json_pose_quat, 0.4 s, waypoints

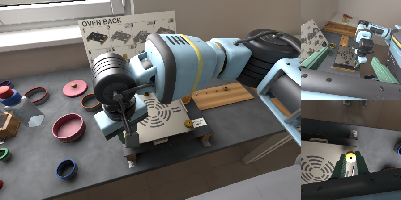R 400 -6 913, -1 -1 -100, -36 93 0, 24. L 499 209 1220, 0 -95 -33, -100 0 0, 110. Base. Head -14 49. Camera 197 -19 1287, 64 -16 -75, -25 -97 0
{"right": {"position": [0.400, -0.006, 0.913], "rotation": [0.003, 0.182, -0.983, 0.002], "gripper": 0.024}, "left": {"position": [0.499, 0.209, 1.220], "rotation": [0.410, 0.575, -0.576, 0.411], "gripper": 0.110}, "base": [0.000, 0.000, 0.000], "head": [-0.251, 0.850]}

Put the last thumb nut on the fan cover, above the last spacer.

{"right": {"position": [0.400, -0.006, 0.906], "gripper": 0.000}}
